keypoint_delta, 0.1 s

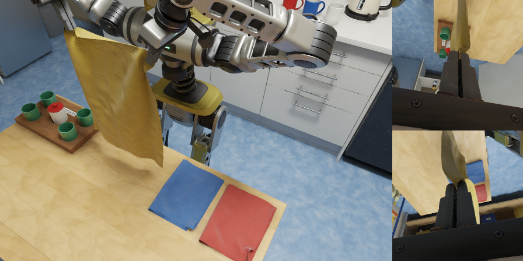R -332 389 756, 22 96 -15, 55 0 84, 2. L -98 390 603, -39 89 25, -55 0 -84, 2. Base. Camera 1691, 1 72 69, 100 -1 0

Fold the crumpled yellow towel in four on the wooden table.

R499500500503500503498500496 L499500500503500503498500496 B499500494
